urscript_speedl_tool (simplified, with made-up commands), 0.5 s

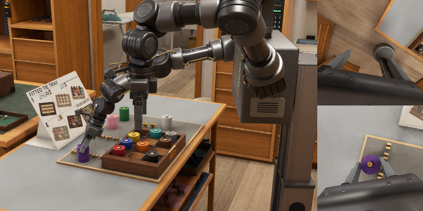R -323 818 1755, -45 89 -5, -10 0 100, 55. L -48 450 1161, 0 100 0, 6 0 100, 110. Base. Camera 894, 0 34 94, 100 0 0

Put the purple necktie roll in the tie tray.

right: speedl(in_tool([0.025, -0.002, -0.059, 0.00, 0.00, 0.00]), a=5)
right: rq_move(152)
left: speedl(in_tool([0.000, 0.000, 0.000, 0.00, 0.00, 0.00]), a=5)
left: rq_move(0)
set_base([0.000, 0.000, 0.000])
